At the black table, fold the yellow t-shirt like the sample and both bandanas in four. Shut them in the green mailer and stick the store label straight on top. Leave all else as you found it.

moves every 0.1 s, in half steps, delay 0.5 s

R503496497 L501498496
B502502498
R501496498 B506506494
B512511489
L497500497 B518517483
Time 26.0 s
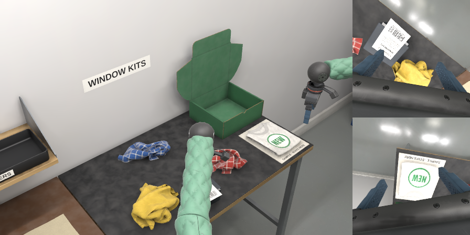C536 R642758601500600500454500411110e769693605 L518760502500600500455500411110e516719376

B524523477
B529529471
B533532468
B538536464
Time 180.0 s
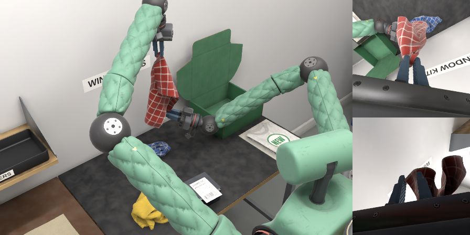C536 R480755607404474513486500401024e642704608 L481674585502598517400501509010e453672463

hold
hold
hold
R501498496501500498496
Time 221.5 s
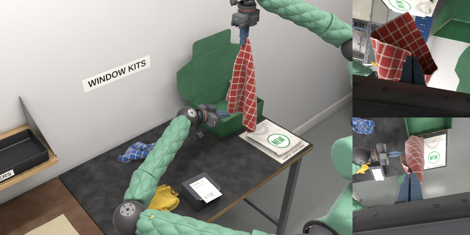C536 R563672605500600500574500567002e676673599 L553751596583528548450500587001e462752453

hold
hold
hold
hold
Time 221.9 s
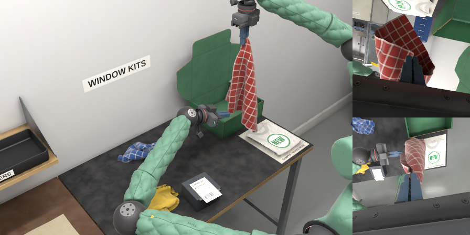C536 R563672605500600500574500567002e676673599 L553751596583528548450500587001e462752453

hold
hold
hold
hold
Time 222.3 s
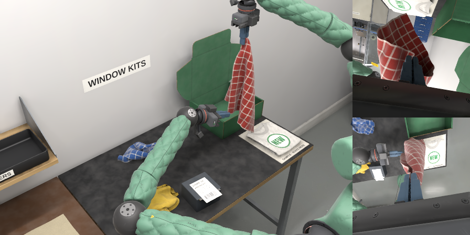C536 R563672605500600500574500567002e676673599 L553751596583528548450500587001e462752453

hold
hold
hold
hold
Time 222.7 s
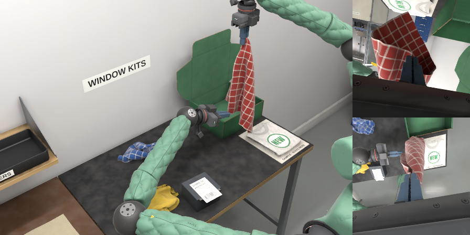C536 R563672605500600500574500567002e676673599 L553751596583528548450500587001e462752453

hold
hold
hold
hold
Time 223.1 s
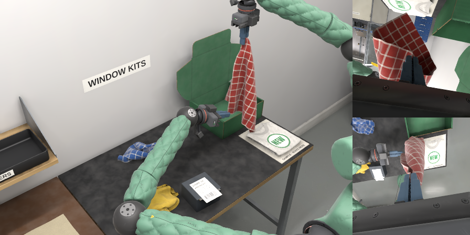C536 R563672605500600500574500567002e676673599 L553751596583528548450500587001e462752453

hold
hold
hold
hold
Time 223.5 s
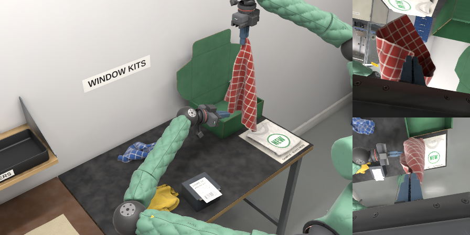C536 R563672605500600500574500567002e676673599 L553751596583528548450500587001e462752453

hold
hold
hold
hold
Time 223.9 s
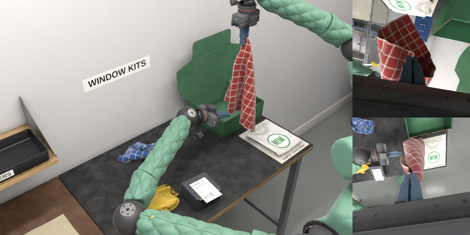C536 R563672605500600500574500567002e676673599 L553751596583528548450500587001e462752453

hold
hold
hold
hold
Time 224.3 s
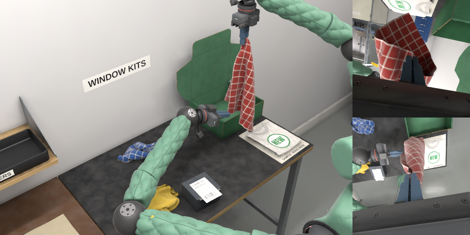C536 R563672605500600500574500567002e676673599 L553751596583528548450500587001e462752453

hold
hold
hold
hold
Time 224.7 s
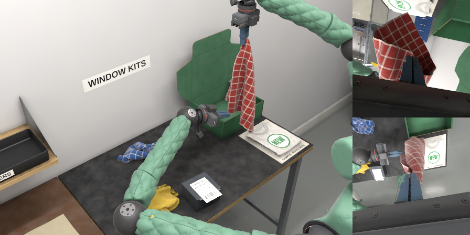C536 R563672605500600500574500567002e676673599 L553751596583528548450500587001e462752453

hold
R502498494 L501496498
R501498492502498501500e492500499 L492490497499504504500
R500500487505498504500e499494496 L480482496497508508500
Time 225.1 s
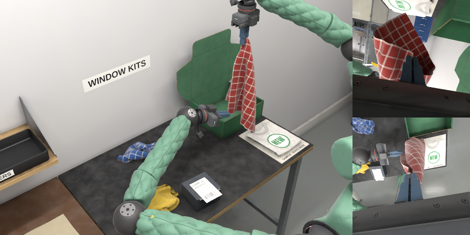C536 R563672605500600500574500567002e676673599 L553751596583528548450500587001e462752453

R500502481506498506500e506490494 L468470496496514513500
R499506477508498509500e512492496 L458464494494520517500
R500506475510496509500e512492496 L455462496494522519500
R497510476510496509500e512492496 L454464498493520521500
R498508474510496509500e513490494 L454464498493520521500
R498508474510496509500e513490494 L456462498493522521500
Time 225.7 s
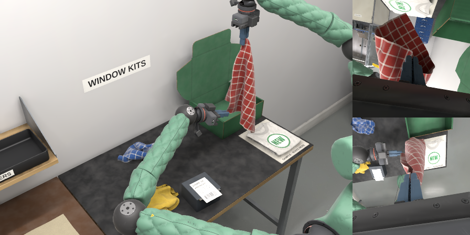C536 R563673604499600502574500568002e679671597 L550749596584532545453499588001e462749454

R499508472510496509500e513492494 L458464499493522521500
R499510472509496511500e513490492 L460464499493522521500
R499510472510496509500e514486490 L463466498494520519500
R499510472510496509500e511492493 L464464501496520520500
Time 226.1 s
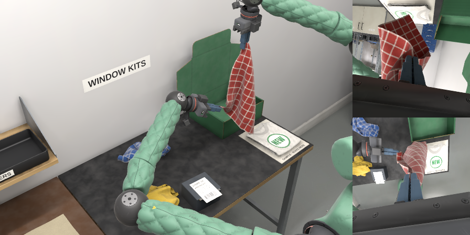C536 R562675599491599509572500569002e684668595 L539741596584546529469498595001e464739459

R497510472510496509500 L463464503497520522500
R497512472509496511500 L465464503499520523500
R497512470509496511500 L465464505501518523500
R499512470509496511500 L466464506503518524500
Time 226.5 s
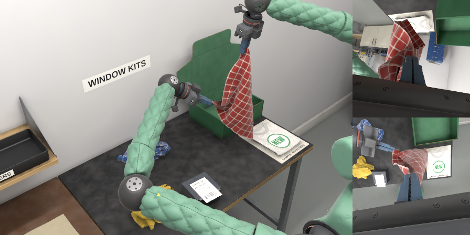C536 R562677594485598514570500571002e690664592 L531735596580558515482499598001e468730466

R498512468509496511500 L466462508504518525500e537454542
R498512468511496512500 L470462509504518525500
R498514468511496512500 L468460508504518525500
R499514466509496511500 L470464509504518525500
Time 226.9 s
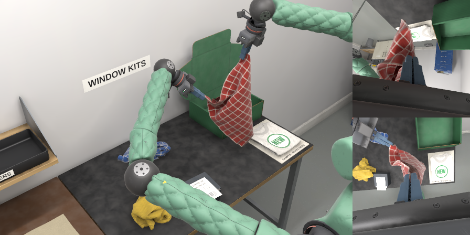C536 R561681588477595521568500573002e694664592 L523728598571571503498498600001e474720474

R496514467509496511500 L468464508505518523500
R494516466509496511500 L470466509505516523500
R496516467509496511500 L470468507504516525500
R497516465509496511500e499514510 L473470506503518524500
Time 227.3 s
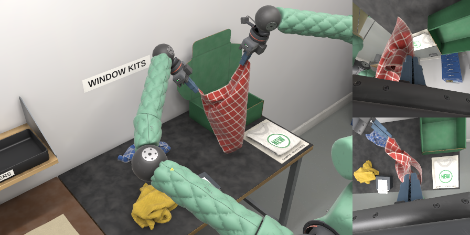C536 R560684583468591528566500575002e698664592 L516720600558582497511496599001e480710480

R497516465511496512500e499514510 L473470504503518524500
R496518467511496512500 L474476502504518525500
R496518467509496511500 L475478498504518525500e530472516
R495518465509496511500 L477482494504518525500e528462509
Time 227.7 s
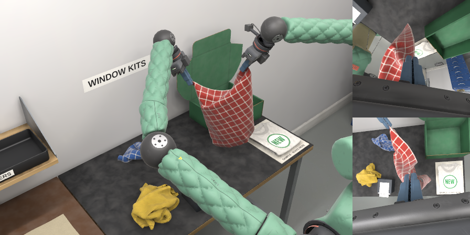C536 R560688577461586533564500577002e701664591 L509714603543590493524496597001e487702485

R494518466509496511500 L477484492509516524500e520458496
R494518466509496511500 L478488489511514523500e508468490
R492520468509498511500 L478488489513512523500
R492520468509498511500 L480490489513512523500
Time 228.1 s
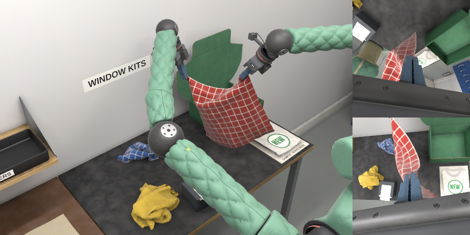C536 R559692571454580537562500578002e702665592 L505709604529595491535498594001e492695488

R492522468507498511500 L479492487513512523500
R492522468507496511500 L479490487513512523500
R492522468507496511500e480510508 L482492485513512523500
R494524468507498511500e478510510 L482494485513512523500
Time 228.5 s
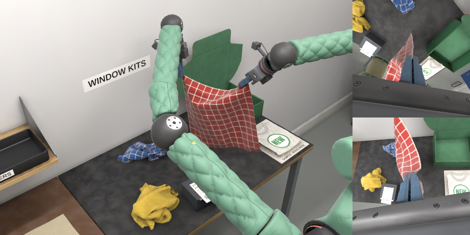C536 R558696565446574541561500580002e702665592 L500707603511599495546499589001e493686482

R494520473508498509500e479508508 L485494487511510518500
R494512479506498506500e481504506 L491494489508508513500
R498506487e485506506 L494498492
hold
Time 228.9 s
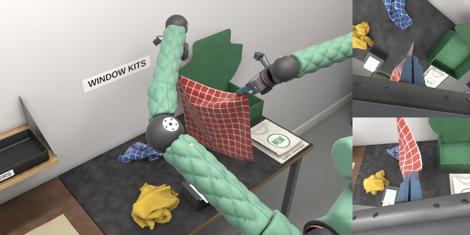C536 R556701559440567544559500581002e701665592 L496705601495600504553499585001e490683475

hold
hold
L501496496
hold
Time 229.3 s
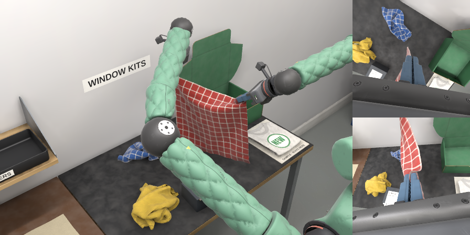C536 R555705554436561546558500581002e699664592 L493705599483598512559500581001e487682470

hold
L499496496
hold
hold
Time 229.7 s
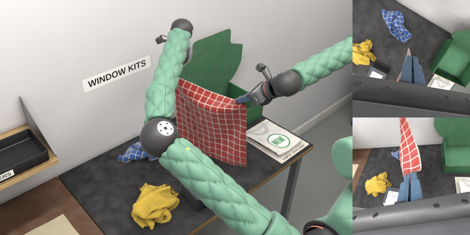C536 R555705554436561546558500581002e699664592 L493705599483598512559500581001e487682470

hold
hold
hold
hold
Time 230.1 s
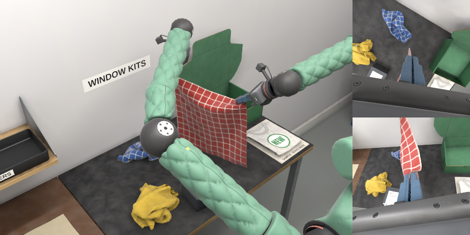C536 R555705554436561546558500581002e699664592 L493705599483598512559500581001e487682470

hold
hold
hold
hold
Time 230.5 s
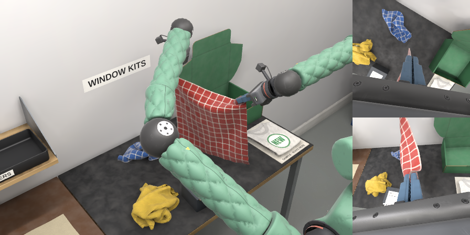C536 R555705554436561546558500581002e699664592 L493705599483598512559500581001e487682470

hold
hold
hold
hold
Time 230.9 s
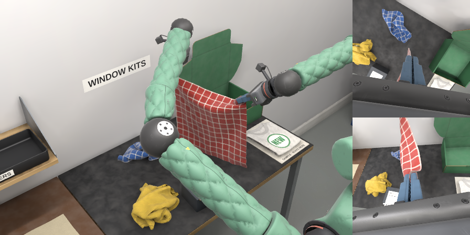C536 R555705554436561546558500581002e699664592 L493705599483598512559500581001e487682470

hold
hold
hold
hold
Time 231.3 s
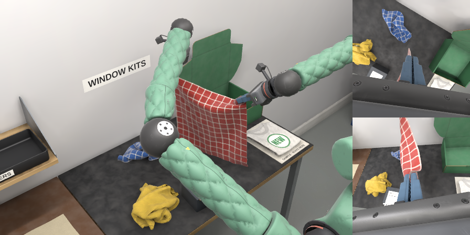C536 R555705554436561546558500581002e699664592 L493705599483598512559500581001e487682470

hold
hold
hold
R493506489 L496500488
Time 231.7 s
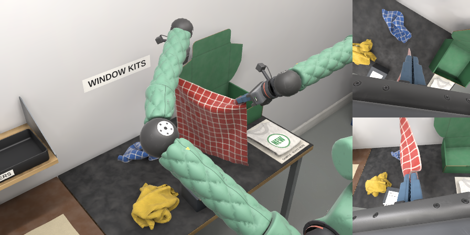C536 R555705554436561546558500581002e699664592 L493705599483598512559500581001e487682470

R487514481 L487504481
R481524475 L479510474e487512489
R480528472 L477512473
R481532475e455508508 L483512475
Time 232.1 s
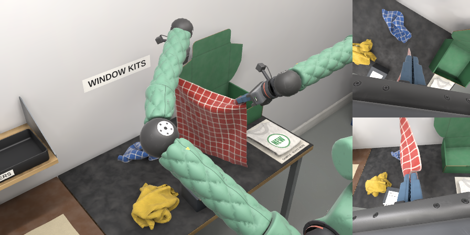C536 R555705554436561546558500581002e699664592 L493705599483598512559500581001e487682470

R485530480e461510510 L487514481
R492528487e467512510 L492516487
R495526490e473512510 L496516492
R500524494e480516510 L499514496
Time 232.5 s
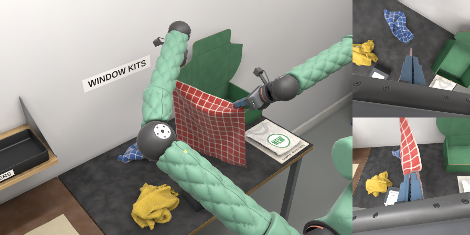C536 R551710551436562546558500581002e693663591 L489707595483598512559500581001e484682466

R503522499e487518513 L501514498
R508520507e499522516 L506516506
R513520517e509526518 L514516515
R519518525e521532520 L522516524
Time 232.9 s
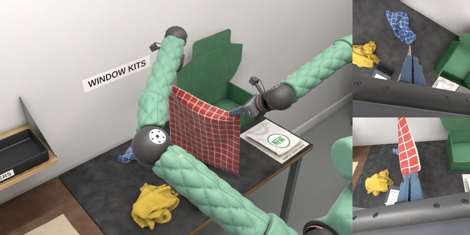C536 R549716548436561546558500581002e687663592 L487711593483598512559500581001e482684463

R524516529e527534521 L524516529
R526518530e531536521 L527520532
R526520530e529534520 L525522532
R525524532e529540520 L523526531
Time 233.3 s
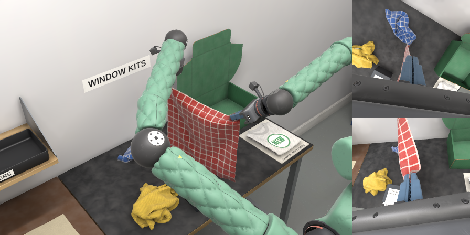C536 R550721550436561546558500581002e688666594 L488715594483598512559500581001e482686464

R525528533e531540521 L525526533
R526534536e533546521 L527532534
R528536537e535548522 L530534537
R531538540e539552521 L531540540
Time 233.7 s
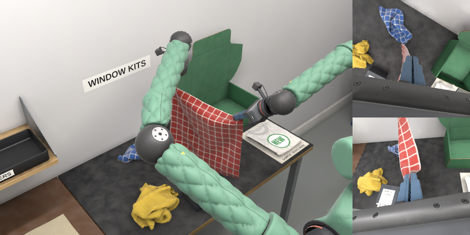C536 R555726556436561546558500581002e695671597 L493719601483598512559500581001e484687470

R533542540 L532540542
R533544540e545528504 L532542542
R530546542e544522500 L532542542502500501500
R532544542e545536504 L530544542
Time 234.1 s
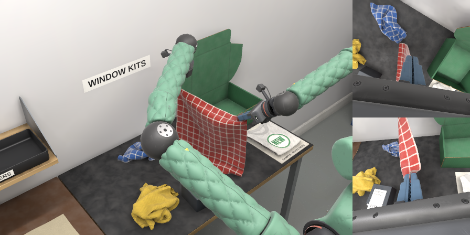C536 R561733564436561546558500581002e703679600 L499726609483598512559500581001e488690478

R531544540e540536505 L529542539
R519528525e524520504 L521530526
R506508506
R500498494
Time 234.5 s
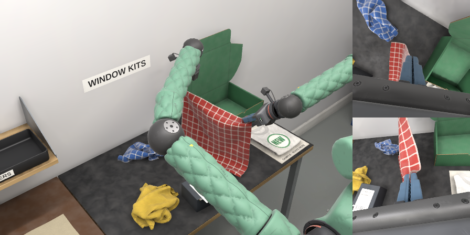C536 R567743573436561546558500581002e714685601 L506736618483598512559500581001e492694487

hold
hold
hold
R500498500 L502498501
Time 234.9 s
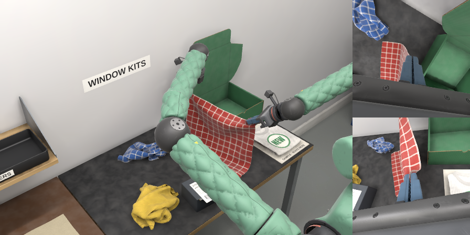C536 R572749579436561546558500581002e720689602 L510742624483598512559500581001e495697492

L500498500
hold
hold
hold
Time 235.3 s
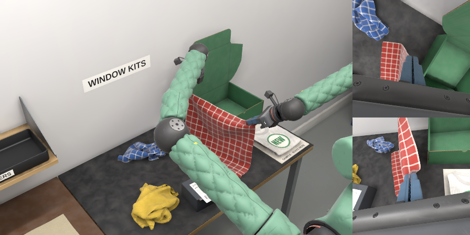C536 R572749579436561546558500581002e720689601 L510742624483598512559500581001e495697492

hold
hold
hold
hold
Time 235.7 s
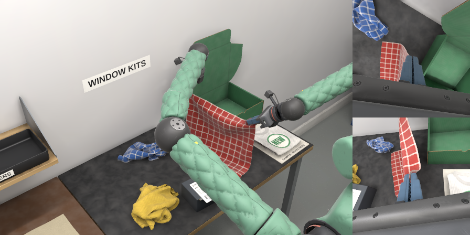C536 R572749579436561546558500581002e720689601 L510742624483598512559500581001e496698493

R512518515 L513518513
R523538531 L524538529
R529550539e534530501 L531550540e537538554
R527546534e524518497 L524546535e533534547
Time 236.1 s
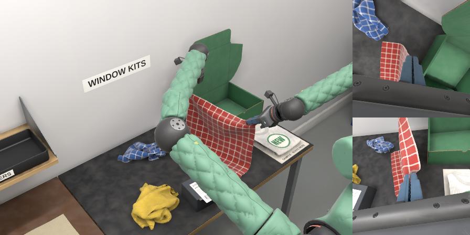C536 R572749579436561546558500581002e720689601 L510742624483598512559500581001e496698493

R521542526 L521544526e528534543
R516540520 L515542520
R514538515 L513540517
R511536512e501514504 L511540512
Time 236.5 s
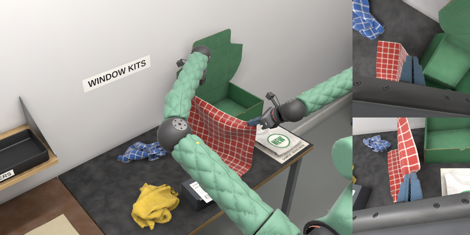C536 R576757586436561546558500581002e726694602 L515750631483598512559501581001e499701498

R505532504e489500503 L505536504
R499526496e480494504 L499534496
R492524485 L492530485
R487522481 L488528479
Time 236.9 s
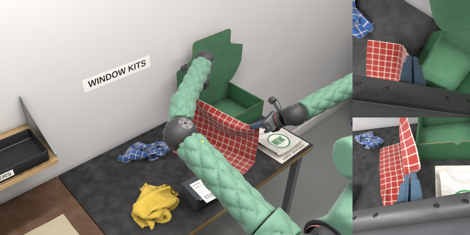C536 R579765590436561546558500581002e730698602 L517758635483598512558500581001e502706503

R485524476e453488510 L483530475
R483524475e445474507 L485532476
R484524473e442480508 L484532473
R482524471e445496513 L482530471
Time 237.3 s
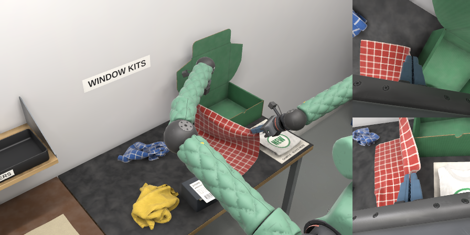C536 R580772590436561546558500581002e728697602 L518766635483598512559500581001e501710504

R482528467e442508517 L481534468
R478530465e437516519 L477534467
R476530465e432516520 L476536465
R473530461e429516518 L475536460
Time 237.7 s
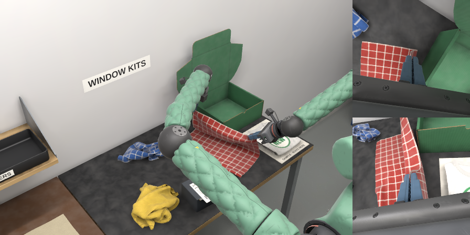C536 R576777586436561546558500581002e718693604 L514773631483598512559500581001e496712500

R472532457e420518518 L473536455e476522477
R472532457e419520515 L470536456e478522476
R475526462e430520513 L474528464
R482520471 L482522471
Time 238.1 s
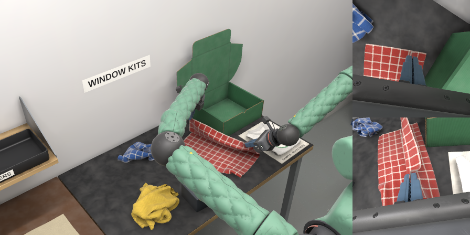C536 R572784580436561546558500581002e706694607 L510781625483598512559500581001e490715494

R493510483 L493508483
L499502491
R499496497
hold
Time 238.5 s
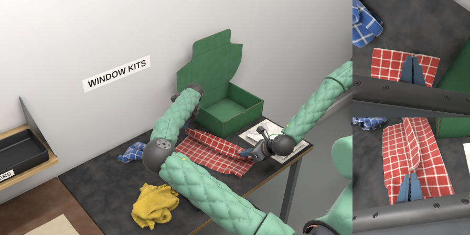C536 R566791572436561546558500581002e691697610 L504789617483598512559500581001e484717487

R499496497
hold
L499496497
R499496496 L497496497
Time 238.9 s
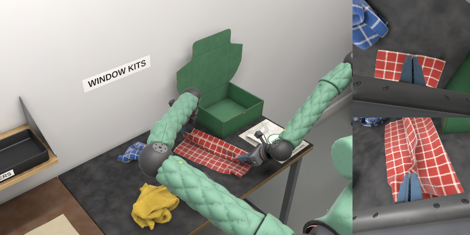C536 R565792570436561546558500581002e688697611 L503791615483598512559500581001e482718486

hold
hold
hold
hold
hold
